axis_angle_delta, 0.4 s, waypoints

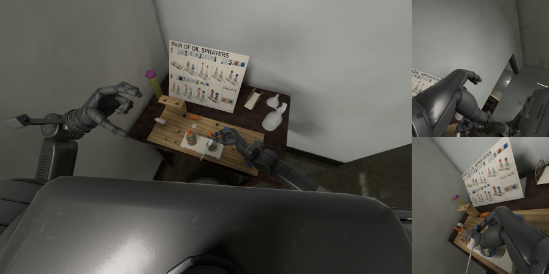R 316 -17 890, 1 96 -27, 100 -3 -8, 0, tips 31 40 122, 16 55 126, 6 45 63, -10 43 56, -22 42 51. L 240 205 1153, -32 -95 -1, -82 28 -50, 87, tips 15 4 124, 23 -97 126, 7 -98 126, -10 -40 66, -21 -39 59. Base. Head 4 64. Camera 54 4 1428, 44 3 -90, 6 -100 0

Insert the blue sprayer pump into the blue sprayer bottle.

right position: -0.1 0.1 -0.2; rotation: -0.91 0.40 0.10 0.5; gripper: 2.5; thumb: -1.8 -2.6 0.2; index: -0.1 1.2 0.0; middle: 0.0 -0.1 0.8; ring: 0.0 -0.3 0.8; little: 0.1 -0.2 0.6
left position: 0.0 0.0 0.0; rotation: -0.99 0.17 -0.02 0.1; thumb: 0.0 0.0 0.0; index: 0.0 -0.1 0.0; middle: 0.0 0.0 0.0; ring: 0.0 0.0 0.0; little: -0.1 0.0 -0.1
base: 0.0 0.0 0.0
